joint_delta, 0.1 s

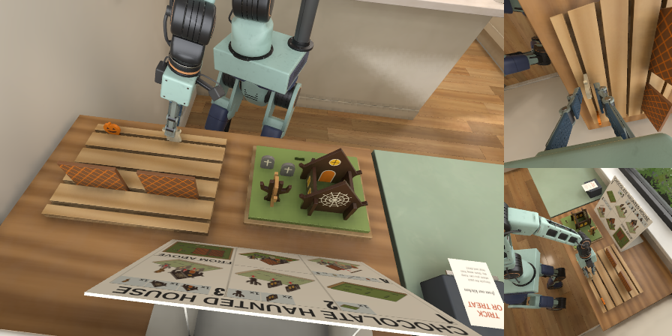R joints -12 14 -4 126 -26 40 98, 427 -24 64, 10 -29 -95, 94 35 -1, 30. Torso joints 328. Camera 772 340 545, -54 -21 -81, -45 89 7

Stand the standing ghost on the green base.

R500504498504496491504500
